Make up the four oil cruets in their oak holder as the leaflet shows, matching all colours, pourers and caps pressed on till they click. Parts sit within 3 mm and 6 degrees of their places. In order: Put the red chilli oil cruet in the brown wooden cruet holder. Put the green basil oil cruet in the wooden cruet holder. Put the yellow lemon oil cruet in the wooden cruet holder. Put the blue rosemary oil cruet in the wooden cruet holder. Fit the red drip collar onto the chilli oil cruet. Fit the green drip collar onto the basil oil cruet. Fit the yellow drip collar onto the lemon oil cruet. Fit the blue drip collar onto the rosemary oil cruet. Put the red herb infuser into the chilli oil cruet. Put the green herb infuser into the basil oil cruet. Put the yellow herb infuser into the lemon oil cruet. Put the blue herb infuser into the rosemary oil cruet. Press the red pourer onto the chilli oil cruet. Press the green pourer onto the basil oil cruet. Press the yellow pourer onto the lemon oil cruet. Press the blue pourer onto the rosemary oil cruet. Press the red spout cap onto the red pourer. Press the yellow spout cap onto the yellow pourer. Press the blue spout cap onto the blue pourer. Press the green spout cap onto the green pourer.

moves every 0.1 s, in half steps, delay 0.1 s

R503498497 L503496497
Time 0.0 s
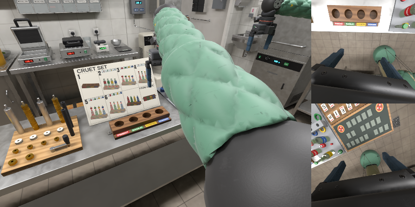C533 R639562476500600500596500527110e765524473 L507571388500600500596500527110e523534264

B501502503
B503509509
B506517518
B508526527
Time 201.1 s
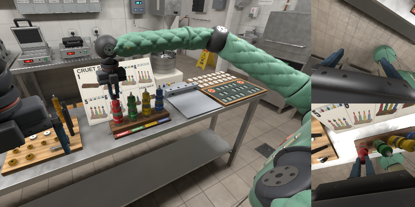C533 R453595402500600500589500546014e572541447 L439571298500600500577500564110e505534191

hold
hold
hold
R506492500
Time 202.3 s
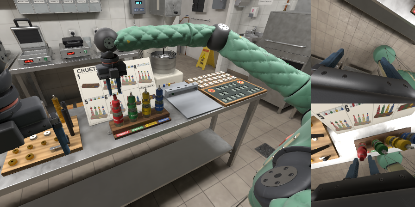C533 R456586405500600500589500546028e576537449 L439571298500600500577500564110e505534191

R573458565e554484548
R583478579e563496561
R581492580e564504560
R580502585e564510560
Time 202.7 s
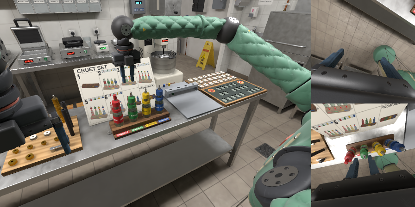C533 R471581420499600500589501546028e592533462 L439571298500600500577500564110e505534191

R576506583e564514557
R576512586e566518556
R573516589e564522552
R569520591e562524547
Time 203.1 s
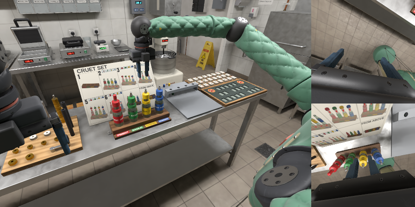C533 R486584438499600500589501546028e608535475 L439571298500600500577500564110e505534191

R568524592e561526546
R563528591e556530542
R559528593e553530537
R558530594e553532534
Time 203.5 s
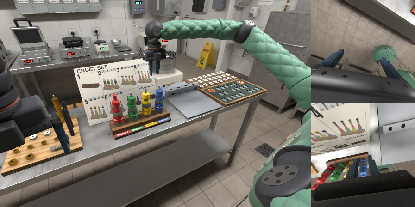C533 R499590458500600500589500546028e624540484 L439571298500600500577500564110e505534191

R557532596e551534532
R552534595e544534529
R548536596e538536526
R545540597e535538523
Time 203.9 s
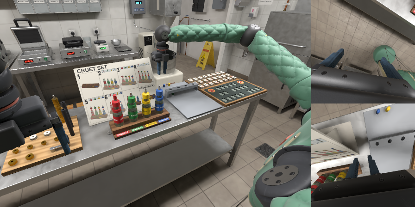C533 R510597478500600500589500546028e636547491 L439571298500600500577500564110e505534191

R542542597e530538521
R540544597e527538518
R538548596e522538517
R534552594e514538515
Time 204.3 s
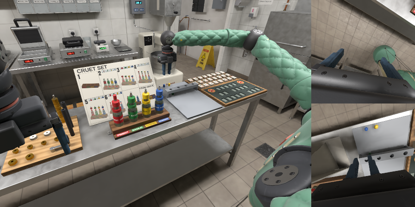C533 R518607498500600500589500546028e645554496 L439571298500600500577500564110e505535191

R532556593
R526558582
R521558567
R515556546
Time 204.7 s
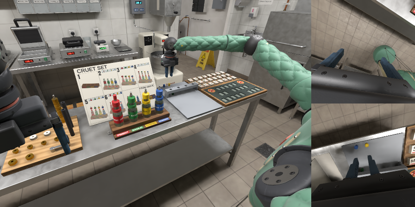C533 R523620516500600500589500546028e649562498 L439571298500600500577500564110e505535191

R510550528
R503534511
R501518501
R503508497
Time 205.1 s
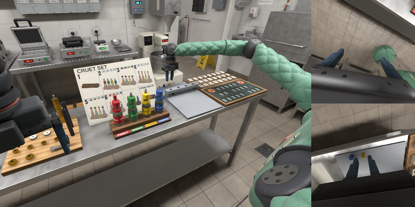C533 R524628520500600500589500546028e649566499 L439571298500600500577500564110e505535191

hold
hold
hold
R501512501
R503526503
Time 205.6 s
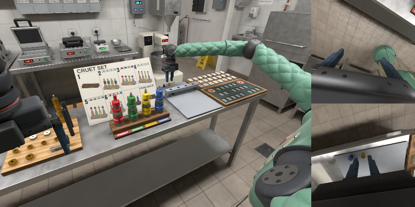C533 R524630520500600500589500546028e649567500 L439571298500600500577500564110e505535191

R504536501e483514501
R503532500e486516501
R501522499e483516501
R503510500e486514501
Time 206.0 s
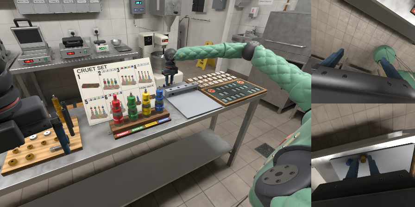C533 R524637520500600500589500546028e649569500 L439571298500600500577500564110e505535191

Re487506499
hold
hold
R503498500500500500472
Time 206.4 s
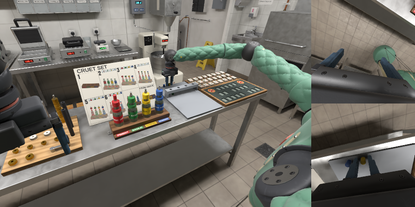C533 R524637520500600500589500546028e649569500 L439571298500600500577500564110e505535191

hold
hold
hold
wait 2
R503484500
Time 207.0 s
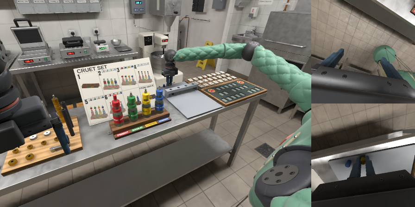C533 R524638520500600500589500546014e649569500 L439571298500600500577500564110e505535191

R503464497
R501436493
R498414485
R490400467
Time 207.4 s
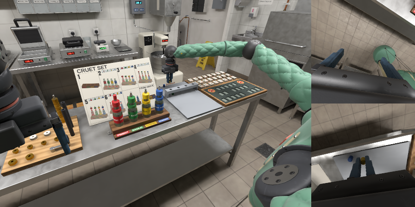C533 R523626519500600500589500546014e649565499 L439571298500600500577500564110e505535191

R483404450e471456485
R478410435e465454482
R476420425e465460482
R472428417e459466483
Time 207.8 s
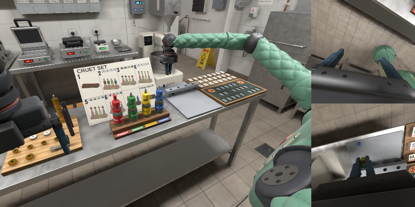C533 R518608506500600501589500546014e645555496 L439571298500600500577500564110e505535191

R469434414e455468481
R468442410e452470479
R468446407e451470477
R466448403e446472476
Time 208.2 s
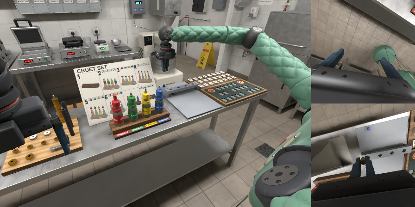C533 R511595487500600500589500546014e638547492 L439571298500600500577500564110e505535191

R467452401e445472475
R466458400e442476472
R466462400e440478471
R464466399e437478468
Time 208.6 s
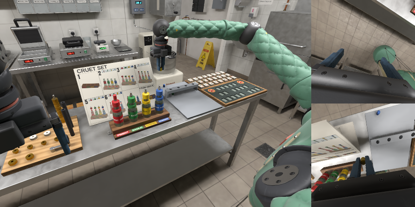C533 R503587466500600500589500546014e629540486 L439571298500600500577500564110e505534191

R464468399e437478465
R464474396e434480463
R464476396e433484461
R463482395e430486459
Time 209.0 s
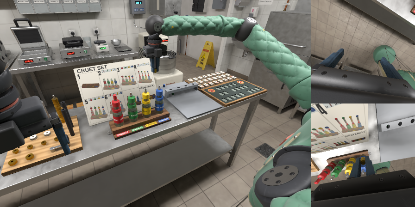C533 R495581444500600501589500546014e617534479 L439571298500600500577500564110e505534191

R466490397e431488457
R469500405e434494460
R473510419e440502465
R481524443
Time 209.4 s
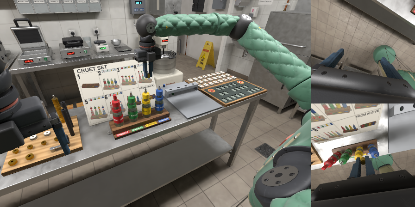C533 R488582424500600501589500546014e606531471 L439571298500600500577500564110e505534191

R491534465
R498530485
R501520496
hold
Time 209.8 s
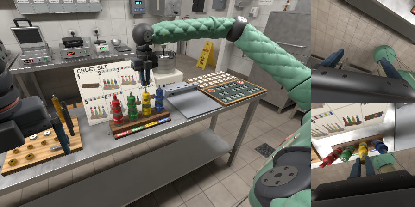C533 R486588420500600500589500546014e603534470 L439571298500600500577500564110e505534191

R504500498
hold
hold
R503504503
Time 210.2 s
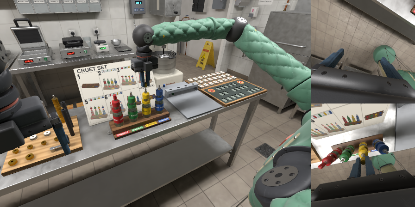C533 R486588419500600500589500546014e602534470 L439571298500600500577500564110e505534191

R503510503
R503512500
R504510498
R504506498
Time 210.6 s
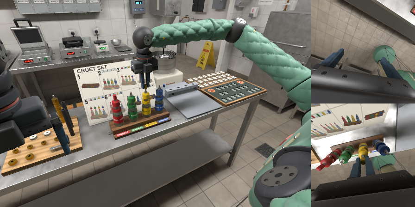C533 R486591420500600500589500546014e602536471 L439571298500600500577500564110e505534191

hold
hold
R503506500
R503516500
R503520500
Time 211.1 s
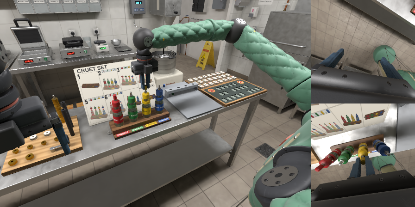C533 R486594420500600500589500546014e602537472 L439571298500600500577500564110e505534191

R503516500
R503510500
hold
R501506501
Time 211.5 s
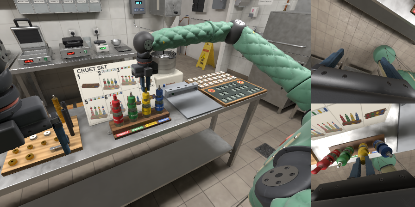C533 R486595419500600500589500546014e602538472 L439571298500600500577500564110e505534191

R501500501500500500514
hold
hold
R506498500
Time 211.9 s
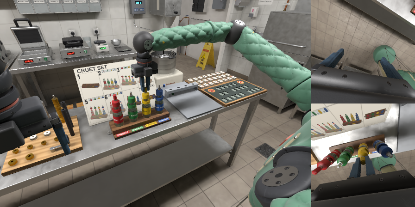C533 R486595420500600500589500546028e602538472 L438571298500600500577500564110e505534191

hold
hold
hold
hold
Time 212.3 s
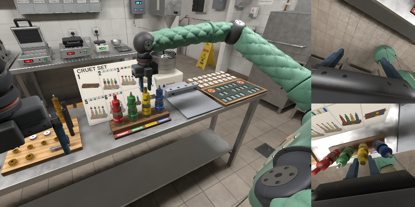C533 R486595420500600500589500546028e602538472 L439571298500600500577500564110e505534191

R503482500e490494491
R504466501e492490491
R515452513e504486496
R529452531e520490507
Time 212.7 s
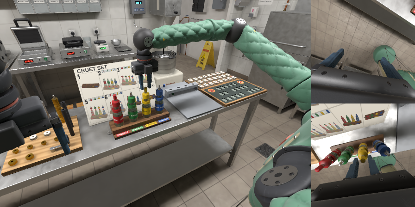C533 R487590421500600500589500546028e604535472 L439571298500600500577500564110e505534191

R546462557e541498523
R561478579e557506535
R565498593e563516540
R562510596e562524542
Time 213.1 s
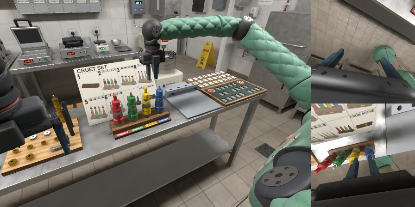C533 R498585436499600500589500546028e618534479 L439571298500600500577500564110e505534191

R557520596e556530539
R551524596e552532535
R545530599e547534531
R541534601e541536529
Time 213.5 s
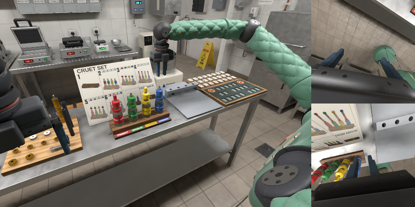C533 R508590456500600500589500546028e631540487 L439571298500600500577500564110e505535191

R534538600e533538526
R528540600e525538523
R523542601e518538519
R517544601e512538516
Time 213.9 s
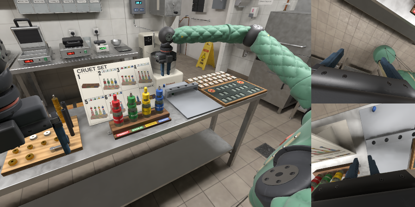C533 R514600478500600500589500546028e640547492 L439571298500600500577500564110e505535191

R514548601
R510552600
R506556599500500500500
R501556595
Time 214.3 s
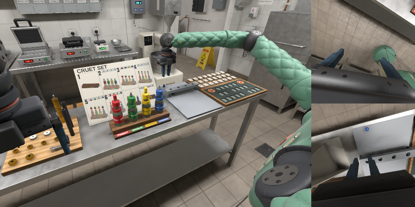C533 R515611499500600500589500546028e642555496 L439571298500600500577500564110e505535191

R498558584
R497556567
R497554546e475528501
R499546526e477526501
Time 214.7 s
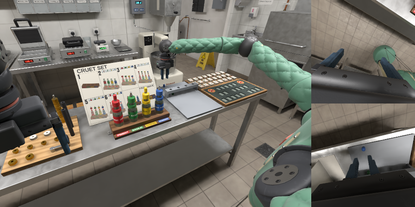C533 R514624514500600499589500546028e640563497 L439571298500600500577500564110e505535191

R501532511e480522501
R502520504
R503508500
R503502500
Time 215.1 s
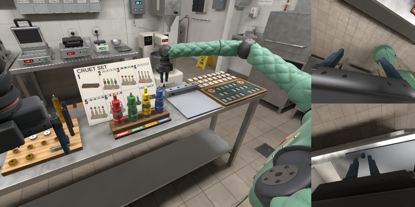C533 R514629515500600500589500546028e640565497 L439571298500600500577500564110e505535191

hold
hold
R503512497
R503526497
R504534498
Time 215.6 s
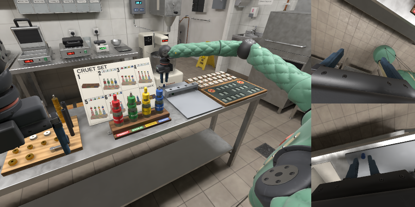C533 R514631515500600500589500546028e640567498 L439571298500600500577500564110e505535191

R503530500
R503524500
R503512500
hold
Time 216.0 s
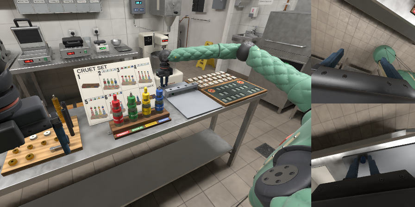C533 R514637515500600500589500546028e640570498 L439571298500600500577500564110e505535191

hold
R501498499500500500472
hold
hold
hold
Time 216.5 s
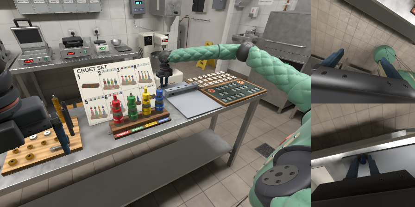C533 R514638515500600500589500546014e639570498 L439571298500600500577500564110e505535191

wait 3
R503496500
hold
hold
R504484498
R505468494
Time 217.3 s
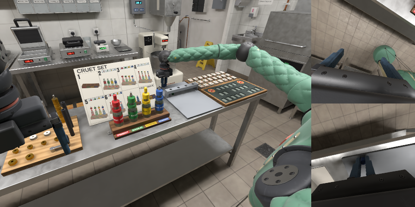C533 R514637515500600500589500546014e640569498 L439571298500600500577500564110e505535191

R509446481
R514430467e502468494
R518420449e507458493
R520418432
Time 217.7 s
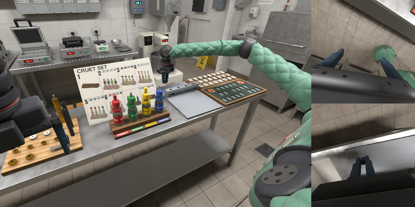C533 R516624509500600500589500546014e643562497 L439571298500600500577500564110e505534191

R521426422
R519430418
R516434415
R512436411e492464488
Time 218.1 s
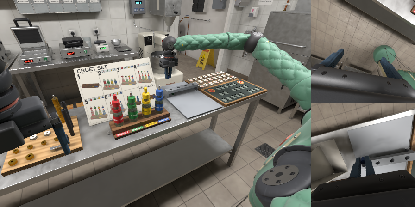C533 R520609492500600500589500546014e647554496 L439571298500600500577500564110e505535191

R506440409e484462485
R503442406e479466484
R499448408e472470483
R493448408
